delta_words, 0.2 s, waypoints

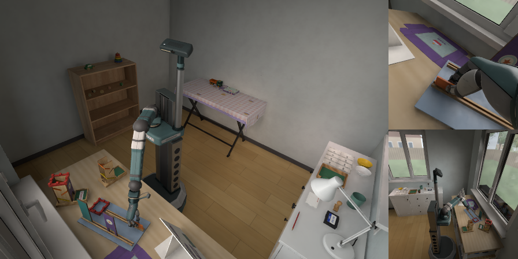R -250 1229 738, 28 95 -11, -41 2 -91, 0, tips 15 38 124, 20 53 125, 5 54 125. Base. Camera 1284, 5 56 82, 100 -8 0

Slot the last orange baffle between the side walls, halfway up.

R up 19 away 1 tipaway 0 close 1t502515494i500489495m500496498 B500500500
